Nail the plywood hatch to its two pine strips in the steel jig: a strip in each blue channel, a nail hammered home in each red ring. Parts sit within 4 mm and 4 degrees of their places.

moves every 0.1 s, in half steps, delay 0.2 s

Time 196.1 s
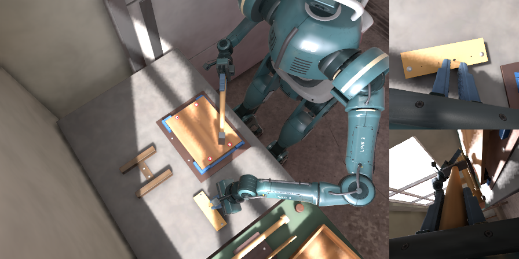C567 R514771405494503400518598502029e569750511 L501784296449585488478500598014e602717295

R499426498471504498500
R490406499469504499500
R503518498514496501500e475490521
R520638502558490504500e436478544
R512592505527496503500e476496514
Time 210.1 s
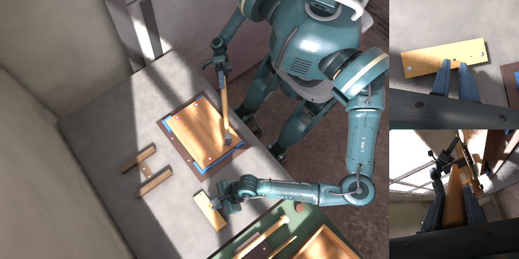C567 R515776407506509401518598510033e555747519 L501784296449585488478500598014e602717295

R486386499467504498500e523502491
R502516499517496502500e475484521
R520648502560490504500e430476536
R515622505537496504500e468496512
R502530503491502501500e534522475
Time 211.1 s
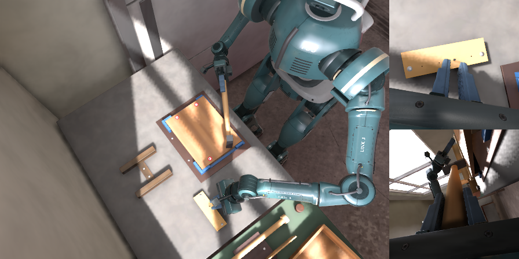C567 R515776408504501400519598502029e558749516 L501784296449585488478500598014e602717295

R494454506487498501500
R489400504469502499500
R488388500466504497500
R503514498512498500500
R519642501556492505500
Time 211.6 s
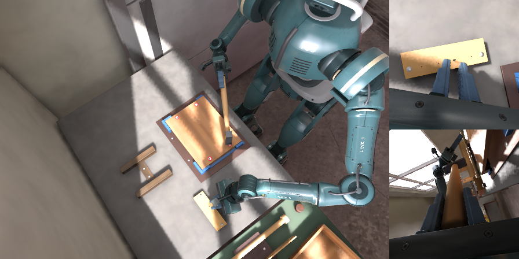C567 R513763409503490401519598491029e560748517 L501784296449585488478500598014e602717295

R511598503527494503500
R497476502471502498500e534522475
R487402501459506496500e534510483
R486386499467504498500e519500496
R502514499517498502500e477484520
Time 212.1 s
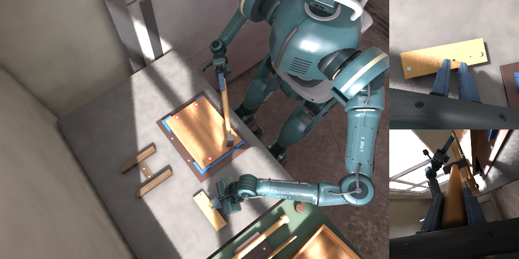C567 R514770409505495400519598496029e559748517 L501784296449585488478500598014e602717295

R519646501560492504500e431476533
R514620504536496502500e468496509
R500530504488502500500e533524476
R498500504488502500500e526514485
hold
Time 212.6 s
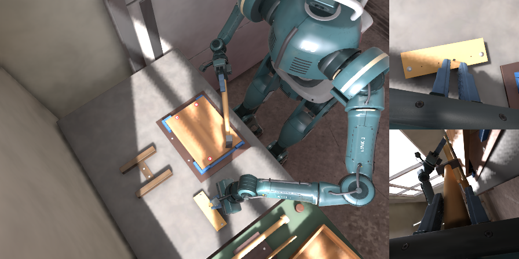C567 R515778408506506400518598507032e556748518 L501784296449585488478500598014e602717295

hold
hold
R489496502503502501500
R480488505500502500500
R479498503497502499500
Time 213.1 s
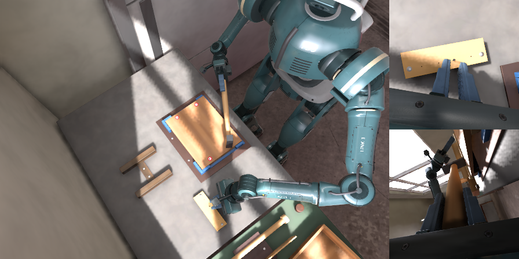C567 R515777409505501400518598502029e557749517 L501784296449585488478500598014e602717295

R488512503497502499510
R493510500497502499506
R497500499
hold
hold
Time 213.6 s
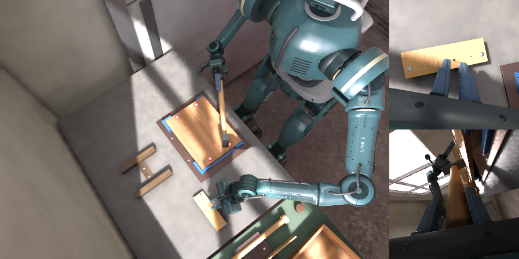C567 R511777409504501400518598502035e556750516 L501784296449585488478500598014e602717295

R500500500505500501500
R500500500510498501500
hold
hold
R502500499500496500500
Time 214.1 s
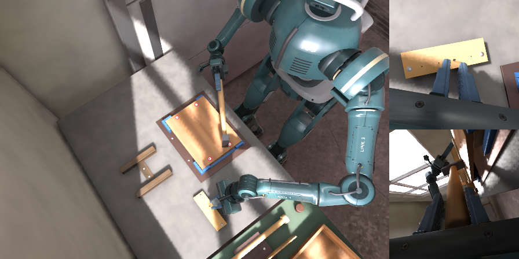C567 R511777409505505400518598506035e554748518 L501784296449585488478500598014e602717295

R504500500500492500500
hold
R500500500497498499500
R500500500493502500500
R500500500490504499500
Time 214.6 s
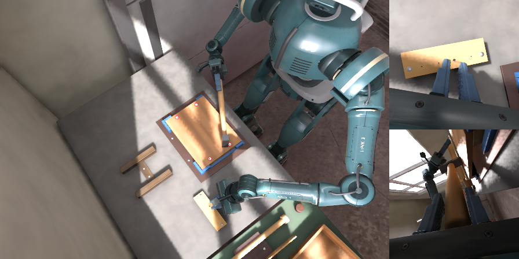C567 R511777409508505400518598507035e552748518 L501784296449585488478500598014e602717295

R500500500496510500500
R498500501502514499500
R501500502502510499500
R501498497500504500500
R500500479
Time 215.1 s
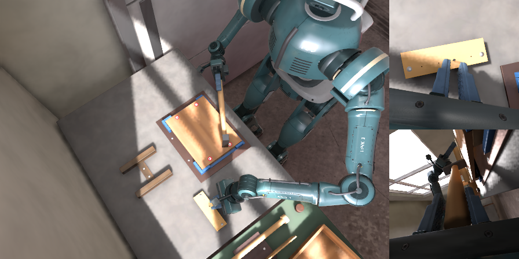C567 R511777409501502400519598502035e558749516 L501784296449585488478500598014e602717295

R500502463500500500465
R502504471
R501504490
R502504499
hold
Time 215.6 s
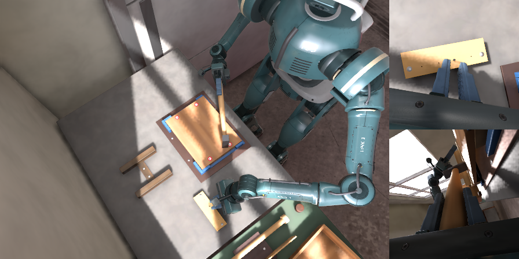C567 R511777404500501400518598501029e557752513 L501784296449585488478500598014e602717295

hold
hold
R500488500
R502474499
R512468505493500500500
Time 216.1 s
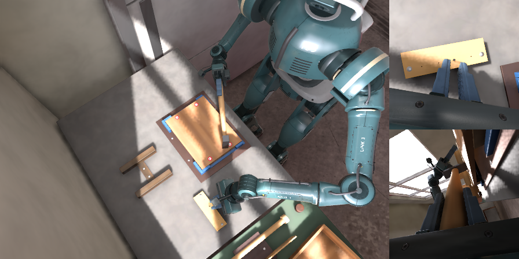C567 R511777404500501400518598501029e557752514 L501784296449585488478500598014e602717295

R520458507481498499500
R507416505468502497500
R493396500467504496500
R503510498513498499500e472486519
R521640500561488506500e408470544
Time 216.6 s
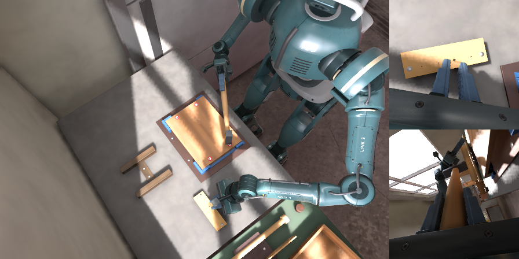C567 R513763405499490400519598490029e562750514 L501784296449585488478500598014e602717295

R514602504533494504500e461494513
R495484503471504498500
R485410502456508496500
R482378501462506499500
R500496500513498502500
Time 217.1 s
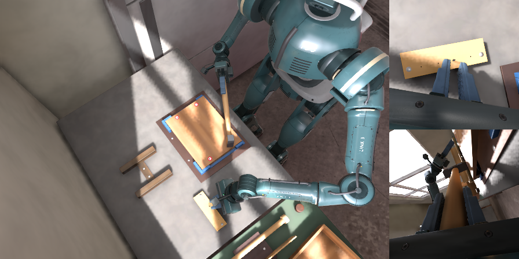C567 R514771405500497400520598497029e561750514 L501784296449585488478500598014e602718295

R521636500565490504500e407466547
R515614503540494502500e449486520
R498494504474502499500e552528465
R488416503454506497500
R482376501458506499500
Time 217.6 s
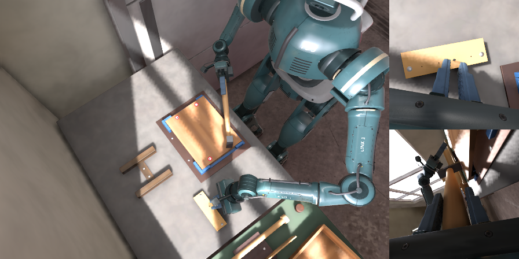C567 R515775404502506400519598506030e558749516 L501784296449585488478500598014e602717295

R497478499504500500500
R520624498560490504500e410466548
R518640503554492506500e424478532
R503548505498500501500
R497512506492504498500
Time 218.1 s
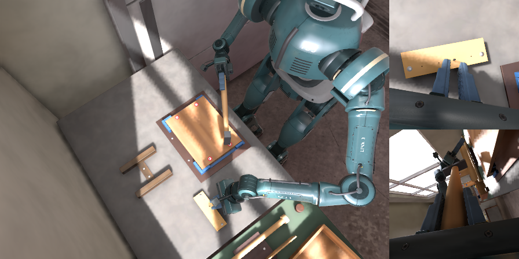C567 R516775404503511401517598512033e553747519 L501784296449585488478500598014e602717295

R499506503502502499500
R499506503507500500500
hold
hold
R497494502500498504500
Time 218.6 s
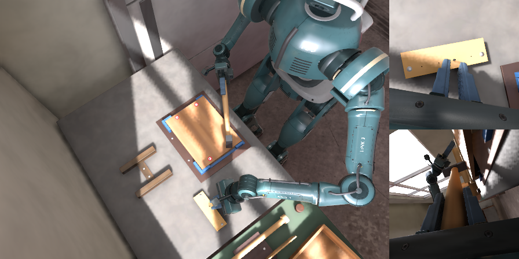C567 R515777405501502400519598502029e558750515 L501784296449585488478500598014e602717295

R495472503491496508500
R489424502475500505500
R484376500456504500500
R495452499488500500500
R518602499550492503500e423468542
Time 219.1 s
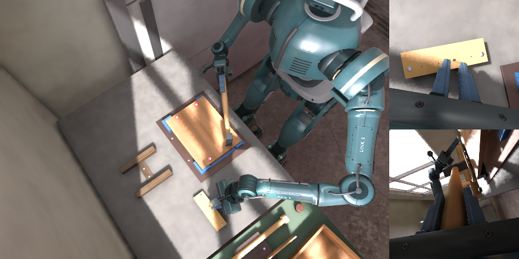C567 R513766405502493400515599493029e560750515 L501784296449585488478500598014e602717295

R518634503553492504500e426474536
R503528505493500500500e524516482
R486440504465508495500
R481378499459508496500
R491438501491502501500
